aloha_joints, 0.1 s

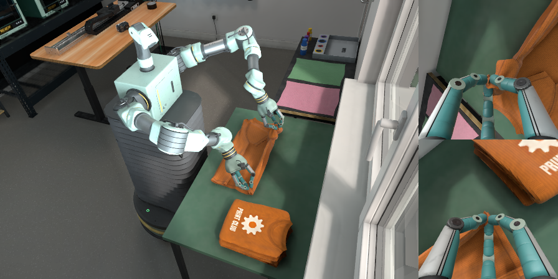R joints 108 29 -132 114 -152 81 54, 577 -220 45, 57 -24 -78, -79 -43 -44, 1, tips 0 -11 145, 6 4 144, -6 5 144. L joints 110 26 -119 102 -127 70 -58, 607 119 110, 49 -1 -87, -46 -85 -25, 4, tips 0 11 144, 8 -5 144, -8 -5 144. Torso joints 249. Base. Camera 842 -1000 1094, -35 64 -68, 91 40 -9
[1.917, 0.454, -2.069, 1.780, -2.212, 1.228, -1.014, 0.03, 0.000, 0.011, 0.144, 0.008, -0.005, 0.144, -0.008, -0.005, 0.144, 1.882, 0.512, -2.309, 1.984, -2.655, 1.406, 0.941, 0.01, 0.000, -0.011, 0.145, 0.006, 0.004, 0.144, -0.006, 0.005, 0.144, 0.249, 0.000, 0.000, 0.000]

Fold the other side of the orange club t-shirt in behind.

[1.932, 0.477, -2.075, 1.886, -2.274, 1.254, -0.929, 0.00, 0.000, -0.002, 0.136, -0.010, 0.006, 0.131, 0.009, 0.006, 0.131, 1.878, 0.513, -2.316, 2.003, -2.695, 1.422, 0.969, 0.00, 0.000, -0.005, 0.142, 0.001, 0.000, 0.141, -0.001, 0.000, 0.141, 0.249, 0.000, 0.000, 0.000]
